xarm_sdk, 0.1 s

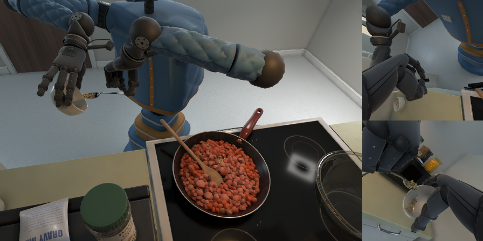R 513 53 215, 48 13 -87, 71 53 47, 96, tips 11 -14 120, 29 110 121, 6 107 127, -22 144 97. L 414 158 207, 23 10 -97, 13 98 14, 0, tips 17 -36 108, 24 -51 109, 6 -44 68, -13 -41 61. Camera 772 538 644, -61 -31 -73, -52 85 8
right.set_servo_cartesian([513.0, 52.8, 214.8, 151.4, 9.3, 121.7])
right.set_gripper_position(850)
right.move_thumb(11.1, -13.9, 120.1)
right.move_index(29.5, 109.6, 121.0)
right.move_middle(5.6, 106.8, 127.4)
right.move_ring(-21.8, 143.9, 96.8)
left.set_servo_cartesian([413.6, 157.6, 206.6, 171.9, 12.2, 170.6])
left.set_gripper_position(0)
left.move_thumb(16.5, -36.0, 107.5)
left.move_index(24.3, -51.3, 108.9)
left.move_middle(5.6, -43.7, 68.5)
left.move_ring(-13.3, -41.4, 61.3)

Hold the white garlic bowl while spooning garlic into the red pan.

right.set_servo_cartesian([512.9, 52.9, 215.1, 151.4, 9.3, 121.7])
right.set_gripper_position(805)
right.move_thumb(11.8, 3.4, 124.9)
right.move_index(28.0, 98.0, 125.0)
right.move_middle(5.6, 94.0, 128.4)
right.move_ring(-21.6, 144.0, 96.7)
left.set_servo_cartesian([410.9, 160.5, 206.3, 171.7, 13.0, 170.7])
left.set_gripper_position(5)
left.move_thumb(18.1, -39.5, 105.1)
left.move_index(24.3, -48.3, 107.4)
left.move_middle(5.6, -43.7, 68.2)
left.move_ring(-13.3, -41.4, 61.4)
